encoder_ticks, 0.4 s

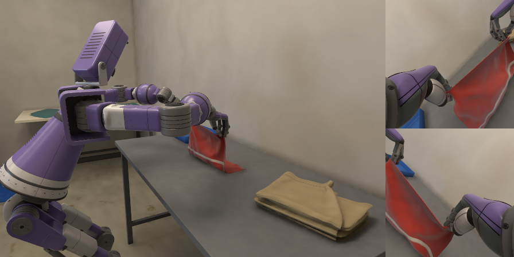R joints 122 53 -89 106 54 -51 49, 629 -154 982, 27 8 -96, 92 29 28, 0, tips 7 43 123, 21 45 124, 10 56 127, -13 47 122. L joints 126 50 -93 104 58 -47 47, 630 123 984, 26 -10 -96, -89 36 -28, 0, tips 11 -46 122, 22 -49 125, 2 -51 128, -12 -47 121. Torso joints 363. Base. Camera -15 -1122 1273, 45 87 -22, 89 -46 -1
3441,2655,1036,3255,2662,1471,2601,0,7,43,123,21,45,124,10,56,127,-13,47,122,3483,2613,985,3232,2703,1512,2580,0,11,-46,122,22,-49,125,2,-51,128,-12,-47,121,363,0,0,2048

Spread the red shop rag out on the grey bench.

3379,2718,1033,3365,2568,1489,2662,0,20,81,101,18,26,112,5,39,118,-12,47,122,3423,2671,986,3348,2585,1505,2671,0,20,-80,101,18,-24,112,6,-35,118,-12,-47,121,363,0,0,2048
